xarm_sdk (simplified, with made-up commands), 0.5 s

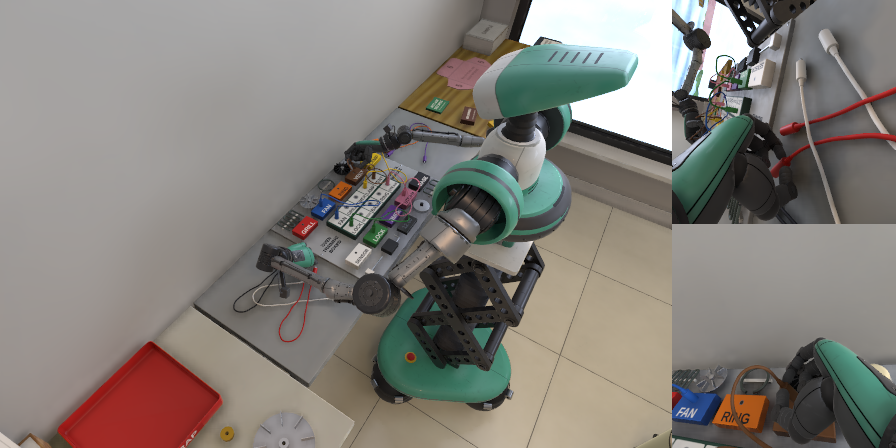R 538 -87 895, 11 78 -61, 99 -13 2, 2, tips 18 35 106, 18 58 107, 6 45 63, -10 43 55, -22 42 51. L 447 341 825, 35 -24 -91, 58 82 0, 3, tips 18 -34 106, 19 -58 108, 6 -45 63, -11 -43 56, -22 -42 51. Base. Camera -98 951 1942, 37 -55 -75, -83 -56 0
right.set_servo_cartesian([538.0, -86.6, 895.3, 178.4, -52.2, 83.7])
right.set_gripper_position(14)
right.move_thumb(18.1, 35.1, 105.6)
right.move_index(18.3, 58.3, 107.2)
right.move_middle(6.3, 45.0, 62.7)
right.move_ring(-10.1, 43.0, 55.5)
right.move_little(-22.0, 41.8, 50.6)
left.set_servo_cartesian([447.0, 340.7, 825.3, 179.9, 25.1, 144.8])
left.set_gripper_position(26)
left.move_thumb(17.6, -33.7, 106.5)
left.move_index(18.7, -57.9, 107.7)
left.move_middle(6.3, -45.4, 62.8)
left.move_ring(-10.6, -43.1, 55.9)
left.move_little(-21.9, -42.0, 51.1)
base.move(0.0, 0.0, 0.0)

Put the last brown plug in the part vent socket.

right.set_servo_cartesian([538.7, -89.0, 884.1, 178.5, -52.1, 83.6])
right.set_gripper_position(0)
right.move_thumb(19.1, 40.0, 103.7)
right.move_index(19.3, 52.9, 104.2)
right.move_middle(6.4, 44.2, 63.3)
right.move_ring(-10.6, 42.6, 55.8)
right.move_little(-21.3, 41.0, 51.4)
left.set_servo_cartesian([446.9, 340.6, 825.4, 179.9, 25.0, 144.8])
left.set_gripper_position(0)
left.move_thumb(18.1, -38.3, 104.6)
left.move_index(19.1, -53.1, 104.8)
left.move_middle(6.3, -45.5, 62.8)
left.move_ring(-10.8, -43.3, 55.6)
left.move_little(-21.3, -41.5, 51.5)
base.move(0.1, 0.1, 0.0)
